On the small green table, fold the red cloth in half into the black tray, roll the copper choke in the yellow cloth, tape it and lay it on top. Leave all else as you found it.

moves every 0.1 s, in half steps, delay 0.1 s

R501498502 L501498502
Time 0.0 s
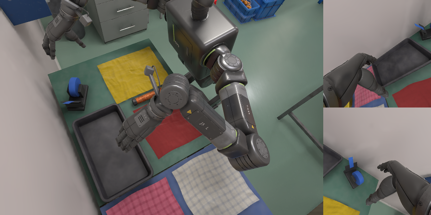C563 R423653384500600500413500452096t515488623i521606624m504606625r487607622l472604602e439636469 L491657306500600500587500549096t515512623i521394624m504394625r487393622l472396602e574648288

B498502500
B492509500
R504496503 B483518499
B475527499
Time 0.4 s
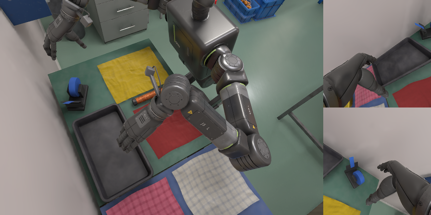C563 R424654383501600500412501452096t515488623i521606624m504606625r487607622l472604602e440636468 L493658305501600500587499549096t515512623i521394624m504394625r487393622l472396602e576648287

L512496498 B468534499
B463540499
B458544499
B456547499
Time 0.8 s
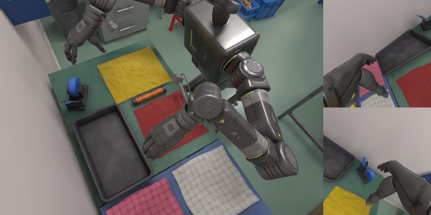C563 R445653377500600500412500452096t515488623i521606624m504606625r487607622l472604602e459636463 L513657299500600500588500548096t515512623i521394624m504394625r487393622l472396602e594648282

B455548499
B455548498
B457546499
B461542499
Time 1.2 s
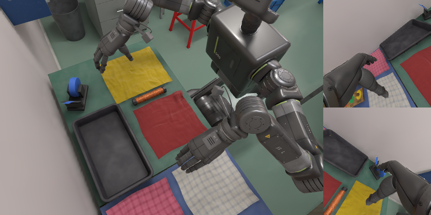C563 R472653369500600500412500452096t515488623i521606624m504606625r487607622l472604602e485636455 L540657290500600500588500548096t515512623i521394624m504394625r487393622l472396602e620648273

B466536499
B472529499
B481521499
B488513500
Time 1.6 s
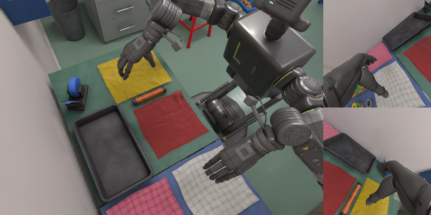C563 R490653363500600500412500452096t515488623i521606624m504606625r487607622l472604602e506636448 L557657284500600500588500548096t515512623i521394624m504394625r487393622l472396602e639648266

hold
hold
hold
hold
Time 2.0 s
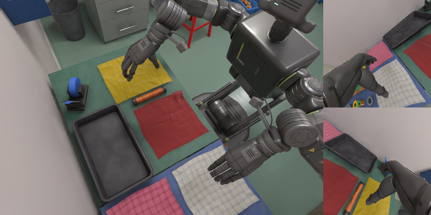C563 R493653362500600500412500452096t515488623i521606624m504606625r487607622l472604602e510636447 L561657283500600500588500548096t515512623i521394624m504394625r487393622l472396602e644648265

hold
hold
hold
hold
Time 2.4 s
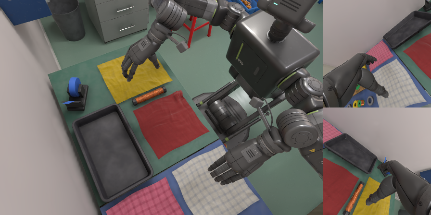C563 R494653362500600500412500452096t515488623i521606624m504606625r487607622l472604602e510636447 L561657283500600500588500548096t515512623i521394624m504394625r487393622l472396602e644648265

hold
R499508503e497508499 L499506503e489520497
R498526501e492526498 L498524501e474552494
R497546499501500497500e484548495 L497546499501500497500e461582492
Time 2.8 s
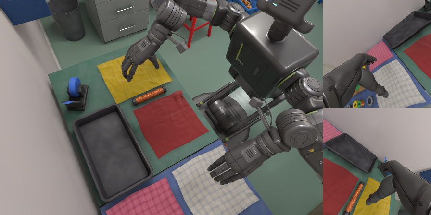C563 R493654362500600500412500452096t515488623i521606624m504606625r487607622l472604602e510636447 L561659283500600500588500548096t515512623i521394624m504394625r487393622l472396602e644649265

R496556500e481558494 L497556499e461592492
R499554503e480556497 L499554503e466586491
R503544505e482552496 L502544504e467578490
R507530505e483546493 L505530504e461570492
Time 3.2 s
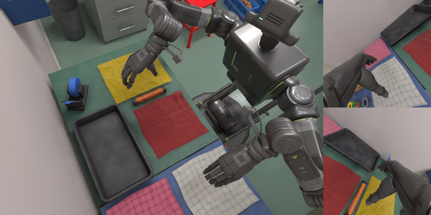C563 R492665362501600501412502452096t515488623i521606624m504606625r487607622l472604602e507646446 L560670283501600501588499548096t515512623i521394624m504394625r487393622l472396602e637666263

R507512505499500503500e486532492 L507512505499500503500e457556492
R506496503 L507496505e469532497
R505492504
hold
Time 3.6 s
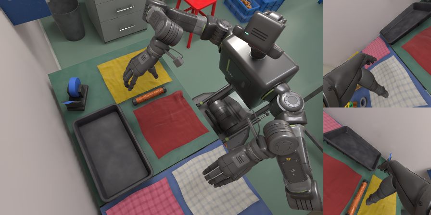C563 R493668362500600500412500453096t515488623i521606624m504606625r487607622l472604602e504653445 L561672283500600500588500548096t515512623i521394624m504394625r487393622l472396602e630677261

L502502504
hold
hold
Lr500502500
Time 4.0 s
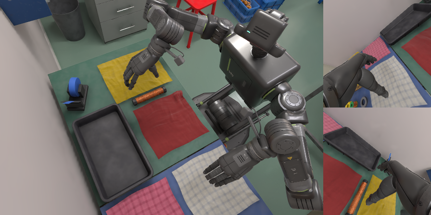C563 R494668362500600500412500452096t515488623i521606624m504606625r487607622l472604602e504652445 L561672283500600500588500548096t515512623i521394624m504394625r487393622l472396602e630677261

Li501500500m501500500r500520501l501508504
Li502500500r501551487l503537506
Li502500500m502500500r502562457l507561486
Lr502540448l506552460
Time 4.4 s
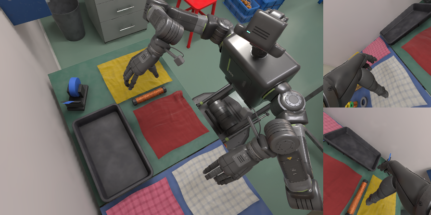C563 R494668362500600500412500452096t515488623i521606624m504606625r487607622l472604602e504652445 L561672283500600500588500548096t515512623i522395624m505394625r488434615l474422609e630677261

Lr502514464l504525456
Lr501501485l500503475
Lr500500495l500500492
Lr500499497l500500495
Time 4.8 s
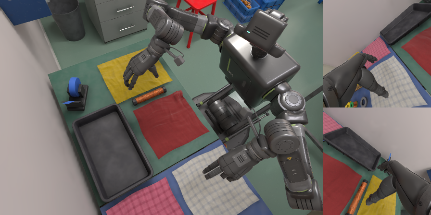C563 R494668362500600500412500452096t515488623i521606624m504606625r487607622l472604602e504652445 L561672283500600500588500548096t515512623i523394624m506394625r490460568l478461564e630677261

Rr500499500
Ri501500500m501500500r500480501l501492504
Ri502500500m502500500r501448487l503463506
Ri502500500r502438457l507439486
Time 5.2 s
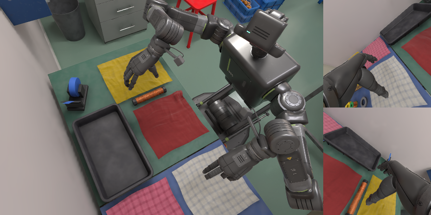C563 R494668362500600500412500452096t515488623i522605624m505606625r487593623l472599605e504652445 L561672283500600500588500548096t515512623i523394624m506394625r490460566l478461560e630677261

Rr502460447l506448460
Rl504475456
Rr501499488l500497475
Rr500500498l500500492
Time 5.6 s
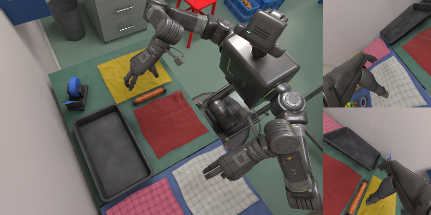C563 R494668362500600500412500452096t515488623i523606624m506606625r490540569l479538567e504652445 L561672283500600500588500548096t515512623i523394624m506394625r490460566l478461560e630677261

Rr500500498l501500498
R503500501499500498500r500500498l501500498
R506502499495500496500r500500498
R511506494493500492500r500500498l500500498
R518508490491500487500l500500498e499504503
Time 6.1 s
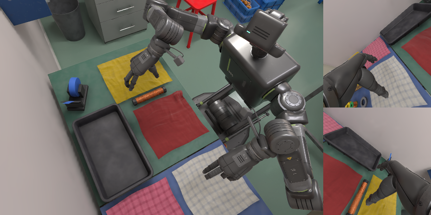C563 R494668362501600500412501452096t515488623i523606624m506606625r490540568l479539562e504653445 L561672283500600500588500548096t515512623i523394624m506394625r490460566l478461560e630677261

R526512486488502482500e500500509
R533512482484502475500e501498511
R541514480481504469500e500506512
R548512479477506462500e500504513
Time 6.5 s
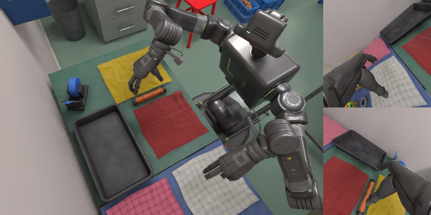C563 R499671359513599492412508453096t515488623i523606624m506606625r490540566l479539560e504653447 L561672283500600500588500548096t515512623i523394624m506394625r490460566l478461560e630677261

R556514477476508456500e500508516
R561508474474512448500e500508516
R567502473474514439500e501506518
R571494475474518432500e502506520
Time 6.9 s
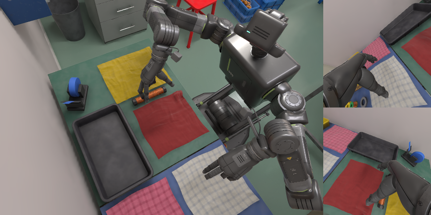C563 R509673354536591478414523454096t515488623i523606624m506606625r490540566l479539560e504654449 L561672283500600500588500548096t515512623i523394624m506394625r490460566l478461560e630677261

R572482477475524425500e503504521
R570474478477528417500e503506521
R563464477482532408500e502510524
R552452478485536401500e503508521
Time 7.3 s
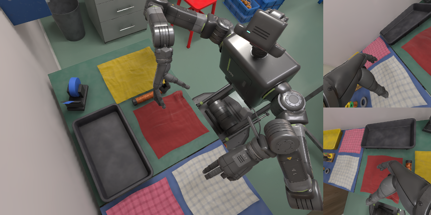C563 R526669347571554454430559460096t515488623i523606624m506606625r490540566l479539560e505655454 L561672283500600500588500548096t515512623i523394624m506394625r490460566l478461560e630677261

R537442480489542392500e503512526
R520436482492546386500e504512528
R499434485498548378500e505512529
R476432486502548369500e505508527
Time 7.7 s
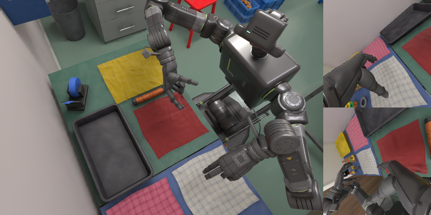C563 R534657341573495431476592468096t515488623i523606624m506606625r490540566l479539560e505656459 L561672283500600500588500548096t515512623i523394624m506394625r490460566l478461560e630677261

R454426486502548362500e506504524
R439426488505548358500
R430426493503544355500
R428430498501538356500
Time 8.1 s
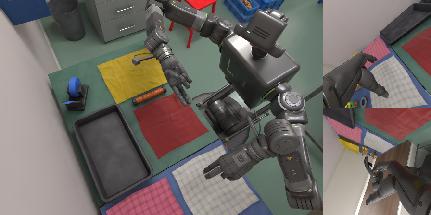C563 R524641337518453414550580467096t515488623i523606624m506606625r490540566l479539560e507657464 L561672283500600500588500548096t515512623i523394624m506394625r490460566l478461560e630677261

R427438503497534356500
R430444509493530358500
R432454514490526360500
R435466519488522361500e499502498
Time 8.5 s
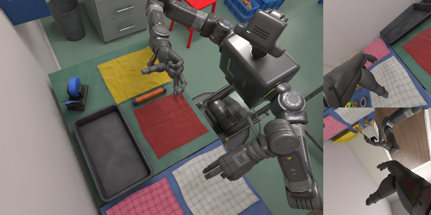C563 R506630337453469417586506449096t515488623i523606624m506606625r490540566l479539560e507657466 L561672283500600500588500548096t515512623i523394624m506394625r490460566l478461560e630677261

R438480525485522360500e499502498
R444494531484526365500e501496502
R448512535488530377500e501496502
R450528541494534394500
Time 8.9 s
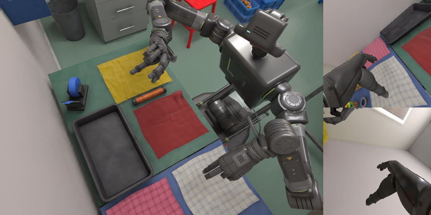C563 R493628341435521427546434440096t515488623i523606624m506606625r490540566l479539560e507656466 L561672283500600500588500548096t515512623i523394624m506394625r490460566l478461560e630677261

R452544546503536409500
R459556554513538424500
R469562560521538434500
R481562565526534443500
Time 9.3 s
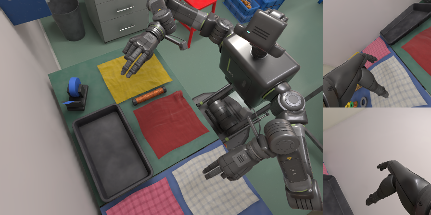C563 R485636349445558440488423437096t515488623i523606624m506606625r490540566l479539560e508655467 L561672283500600500588500548096t515512623i523394624m506394625r490460566l478461560e630677261

R493562567529530448500
R504558566531526453500
R513552566531522456500
R520544562529520461500
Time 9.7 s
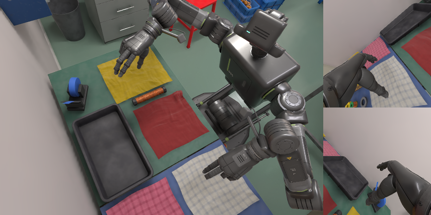C563 R482650362462585463448448433096t515488623i523606624m506606625r490540566l479539560e510652470 L561672283500600500588500548096t515512623i523394624m506394625r490460566l478461560e630677261

R525538559527516465500
R527530554524512469500
R526524547521510472500
R526518538518508479500
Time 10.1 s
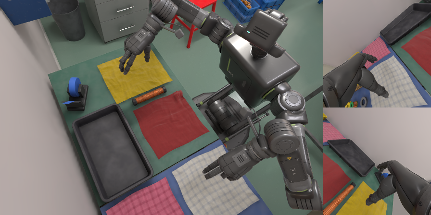C563 R487660376485598487428480434096t515488623i523606624m506606625r490540566l479539560e511650472 L561672283500600500588500548096t515512623i523394624m506394625r490460566l478461560e630677261

R523512533515506482500
R519508526511504487500
R513504520509502491500
R508502511506502494500
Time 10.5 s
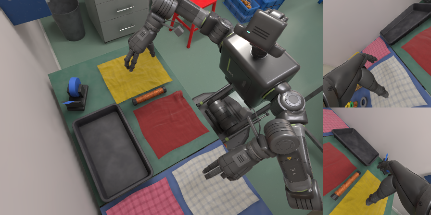C563 R492664384497600498423497436096t515488623i523606624m506606625r490540566l479539560e512649473 L561672283500600500588500548096t515512623i523394624m506394625r490460566l478461560e630677261

R503498505
hold
hold
hold
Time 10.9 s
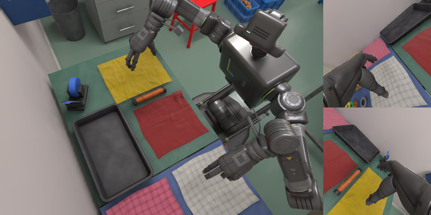C563 R493664385500600501423500436096t515488623i523606624m506606625r490540566l479539560e512649472 L561672283500600500588500548096t515512623i523394624m506394625r490460566l478461560e630677261

hold
hold
R503496501
R504496503
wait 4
Le515484499
